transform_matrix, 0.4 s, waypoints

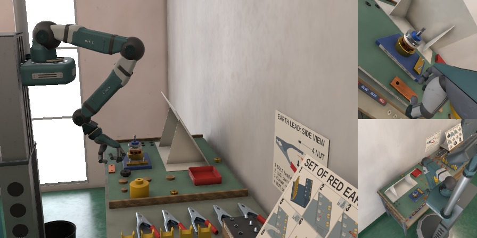R 282 -53 43, -1 -13 -99, 99 -10 0, 21, tips 16 22 107, 17 72 107, 6 43 74. Base. Camera 236 -1801 685, 18 95 -25, 98 -19 -1
matrix: 0.100 0.995 -0.011 0.282 0.987 -0.101 -0.128 -0.053 -0.129 0.002 -0.992 0.043; gripper: 0.021; thumb: 0.016 0.022 0.107; index: 0.017 0.072 0.107; middle: 0.006 0.043 0.074
base: 0.000 0.000 0.000

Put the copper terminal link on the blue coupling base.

matrix: 0.111 0.994 -0.014 0.277 0.984 -0.112 -0.139 -0.059 -0.139 0.002 -0.990 0.037; gripper: 0.023; thumb: 0.016 0.021 0.107; index: 0.017 0.073 0.108; middle: 0.006 0.043 0.075
